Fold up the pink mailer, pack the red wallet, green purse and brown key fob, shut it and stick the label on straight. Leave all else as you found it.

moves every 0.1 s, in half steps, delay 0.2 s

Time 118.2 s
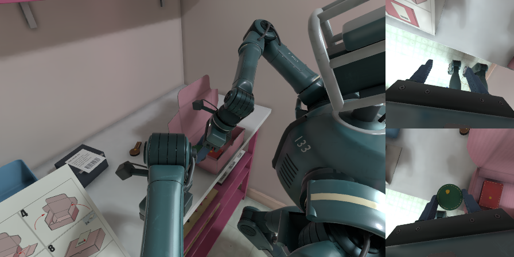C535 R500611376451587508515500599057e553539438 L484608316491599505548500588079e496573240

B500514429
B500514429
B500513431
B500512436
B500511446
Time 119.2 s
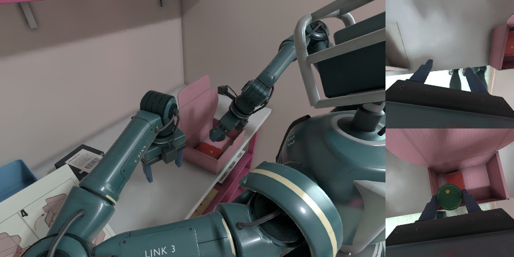C535 R519611401459587528556500583057e592539434 L478608353494599509581500558079e456573279

hold
hold
R486500520
R470502540500502500500
R463516550
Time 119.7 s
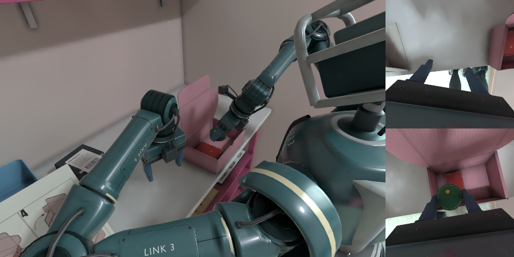C535 R518611401459587528556500583057e593539434 L478608353494599509581500558079e456573280

R464532548501502503500
R479542531501502503500
R493548510
R498550499
R500550500
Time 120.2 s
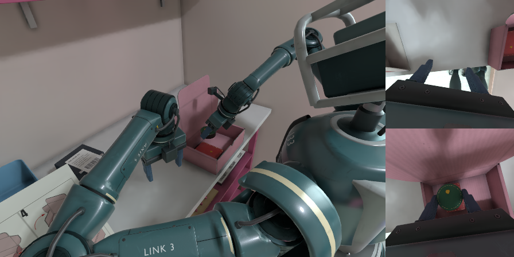C535 R511619412459587529558500581057e591545437 L478608353494599509581500558079e456573280

R500548500e483518500
R500548500
R500540500
R500532500
R500524500
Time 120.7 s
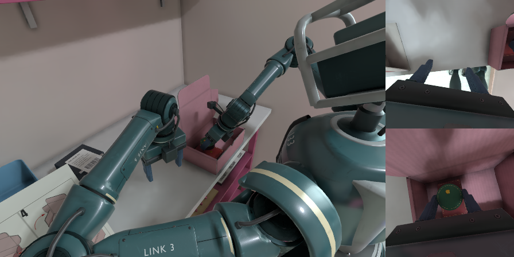C535 R511632412459587529558500581057e586551438 L478608353494599509581500558079e456573280

R500516500
R500508500
hold
hold
hold
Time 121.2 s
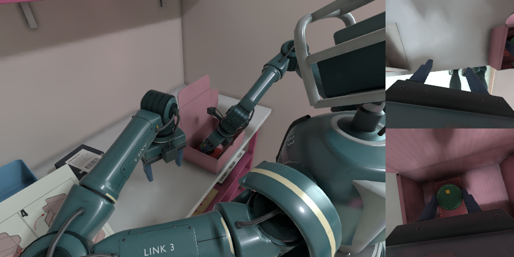C535 R511637412459587529558500581057e584555438 L478608353494599509581500558079e456573280

R500498500500500500513 L495498507499486497493
L491494513499470494500
R500490500 L486488520497458491496
R500478500 L481482528497446491500
R500458500 L476476535494440491500
R500440500 L474470538492438494500
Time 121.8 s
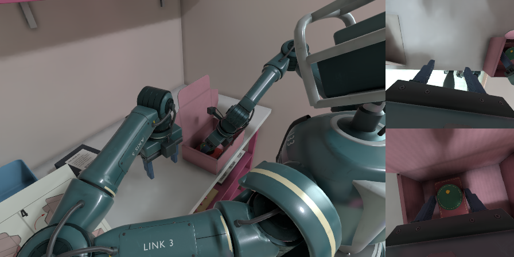C535 R511636412459587529558500581070e584554438 L476606356496600507568498573071e455573283

R500428500 L471466543491436499500e499466558
R505426503498500499510 L469466549492438502500e506450552
R519436522498500496500 L466468554491438503500e513436555
R535450548496500492500 L463470557491440506500e518436558
R549464567496500492500 L458476561492440509500e524438565
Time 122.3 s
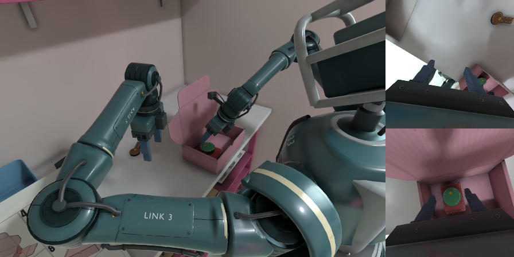C535 R511620412459587529558500581070e590546437 L468598367498600498515502599071e455565298

R556472574495500494500 L457486563490442510500e526450571
R558478578496500495500 L454498568491444513500e527470581
R558482578497500493500 L451512571493446517500e526490586
R558484578497500493500 L451532571493450517500e527508589
R558484581496500495500 L454548568494456515500e528520587
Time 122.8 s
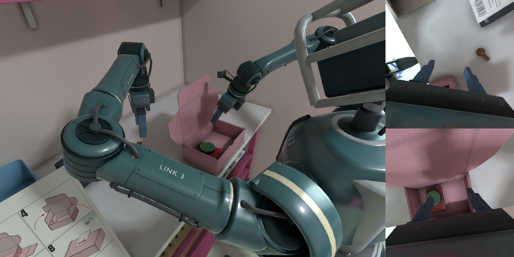C535 R524610429464590525558501582080e612546443 L457593384494599486459510591071e461550317

R558486581498500496500 L456566564497462515500
R560486579499500494500 L458578561497468515500
R557486573497500493500e551514496 L464590553498474513500
R550486565496500495500 L470592545499478512500
R540486554498500496500 L475590534500484507500
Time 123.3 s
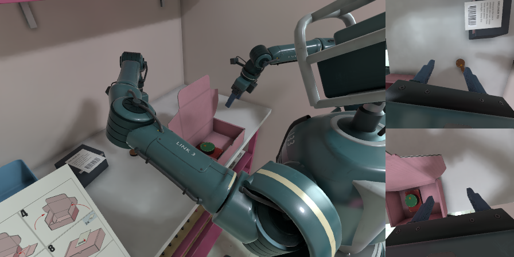C535 R540606451468592522557500582080e632552445 L444606402487596477425506566071e469557341

R529490542498502496500 L483584525499490504500
R516494523 L490566515499496504500
R505498506501500498500 L494544508501498503500
L498522503
hold
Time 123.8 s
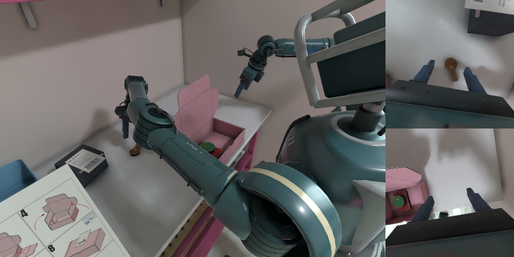C535 R550603464472594519558501582080e639555444 L438628410483595474416501555071e475571354

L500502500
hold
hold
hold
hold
